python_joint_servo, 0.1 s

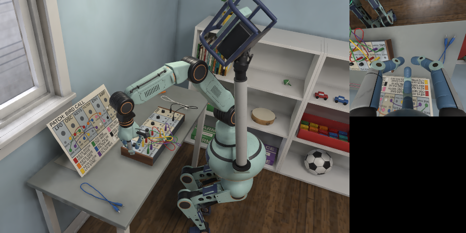R joints -43 26 72 -8 84 5, 389 342 944, -13 -11 -99, 76 63 -17, 18, tips 0 -17 147, 15 8 147, -15 8 147. Torso joints 122. Base. Camera 155 1247 1787, 6 -81 -58, -99 -12 7
arm.servo_j([-0.746, 0.448, 1.251, -0.136, 1.461, 0.083])
arm.gripper.move(0.018)
arm.move_thumb(0.000, -0.017, 0.147)
arm.move_index(0.015, 0.008, 0.147)
arm.move_middle(-0.015, 0.008, 0.147)
torso.move(0.122)
base.move(0.000, 0.000, 0.000)

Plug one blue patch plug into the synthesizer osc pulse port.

arm.servo_j([-0.763, 0.631, 0.952, -0.061, 1.595, 0.392])
arm.move_index(0.016, 0.009, 0.147)
